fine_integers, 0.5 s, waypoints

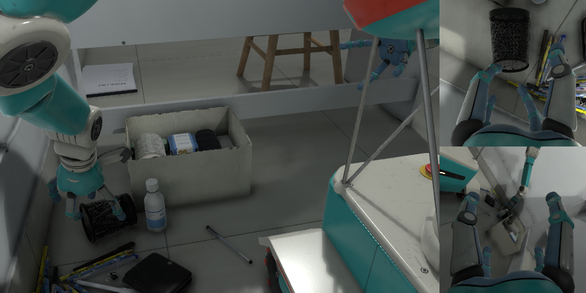R 491 -103 323, -36 93 -11, 92 37 15, 126, tips 0 -73 123, 72 0 123, 0 72 123, -72 0 123. L 388 537 113, 24 13 -96, -38 -90 -22, 118, tips 0 78 121, 33 0 129, 0 -53 123, -21 0 124. Camera -252 406 609, 83 -19 -52, -23 -97 -1
49086,-10314,32291,-9015,-15478,-10003,12610,0,-7256,12322,7237,0,12328,0,7237,12328,-7238,0,12328,38767,53687,11332,-28795,6130,-3130,11812,0,7815,12076,3270,0,12934,0,-5338,12347,-2138,0,12391

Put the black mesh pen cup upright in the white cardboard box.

49080,-10313,32301,-9016,-15478,-10003,12610,0,-7253,12323,7235,0,12329,0,7235,12329,-7235,0,12329,38766,53688,11332,-28794,6130,-3130,12542,0,8591,11687,4837,0,12954,0,-5325,12350,-3222,0,12529
